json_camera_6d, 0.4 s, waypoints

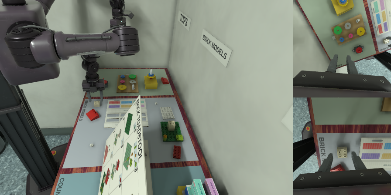R -288 10 973, -4 81 59, 98 -7 17, 53. L -175 -373 1083, -4 80 59, -39 53 -75, 25. Base. Camera 642, 4 -80 -59
{"right": {"position": [-0.288, 0.010, 0.973], "rotation": [-0.174, -0.586, 0.791, 0.984, -0.069, 0.166], "gripper": 0.053}, "left": {"position": [-0.175, -0.373, 1.083], "rotation": [0.919, 0.262, -0.294, -0.392, 0.533, -0.750], "gripper": 0.025}, "base": [0.000, 0.000, 0.000]}

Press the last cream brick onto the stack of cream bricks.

{"right": {"position": [-0.289, 0.029, 0.985], "rotation": [-0.175, -0.587, 0.791, 0.984, -0.070, 0.165], "gripper": 0.044}, "left": {"position": [-0.175, -0.373, 1.083], "rotation": [0.919, 0.262, -0.294, -0.392, 0.532, -0.750], "gripper": 0.025}, "base": [0.000, 0.000, 0.000]}
